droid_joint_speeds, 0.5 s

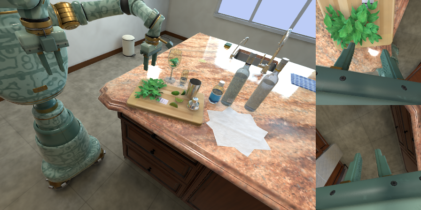R joints 121 4 -94 83 -99 111 -138, 409 43 328, 0 0 -100, 0 100 0, 28. L joints 129 69 -123 93 137 -109 66, 443 448 232, -1 0 -100, 18 -98 0, 54. Torso joints 414. Camera 943 -58 627, -46 57 -68, 70 70 12

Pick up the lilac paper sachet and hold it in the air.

[0.00, 0.00, 0.00, 0.00, 0.00, 0.00, 0.00, 0.75, -0.64, -0.42, 0.10, -0.96, -0.10, 0.48, -0.45, 0.51, 0.000]
